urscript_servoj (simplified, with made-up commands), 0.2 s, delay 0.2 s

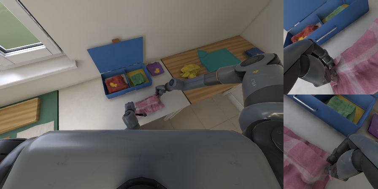R joints 69 50 -125 82 -37 6 152, 466 -139 59, -35 10 -93, 83 49 -26, 0, tips 16 40 124, 24 49 125, 6 47 125, -13 48 121. L joints -23 15 -49 102 -45 -58 81, 349 66 55, 6 -9 -99, -95 -32 -3, 0, tips 18 -44 121, 25 -58 123, 6 -52 126, -13 -50 121. Torso joints 826. Base. Head 0 63. Camera 114 -1 780, 45 0 -89, 0 -100 0
right: servoj([1.1985, 0.8782, -2.1759, 1.4254, -0.6413, 0.1083, 2.6501])
right: rq_move(255)
right: set_thumb([0.016, 0.040, 0.124])
right: set_index([0.024, 0.049, 0.125])
right: set_middle([0.006, 0.047, 0.125])
right: set_ring([-0.013, 0.048, 0.121])
left: servoj([-0.4057, 0.2558, -0.8537, 1.7789, -0.7880, -1.0067, 1.4163])
left: rq_move(255)
left: set_thumb([0.018, -0.044, 0.121])
left: set_index([0.025, -0.058, 0.123])
left: set_middle([0.006, -0.052, 0.126])
left: set_ring([-0.013, -0.050, 0.121])
set_torso([0.826])
set_base([0.000, 0.000, 0.0000])
set_head([-0.0018, 1.0989])

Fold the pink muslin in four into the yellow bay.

right: servoj([1.1938, 0.7759, -2.2088, 1.3013, -0.6028, 0.1750, 2.6613])
right: set_thumb([0.022, 0.071, 0.108])
right: set_index([0.022, 0.030, 0.115])
right: set_middle([0.006, 0.039, 0.120])
right: set_ring([-0.013, 0.049, 0.121])
left: servoj([-0.4095, 0.2464, -0.8614, 1.6981, -0.8578, -0.9607, 1.5001])
left: set_thumb([0.021, -0.067, 0.109])
left: set_index([0.024, -0.046, 0.119])
left: set_middle([0.006, -0.039, 0.119])
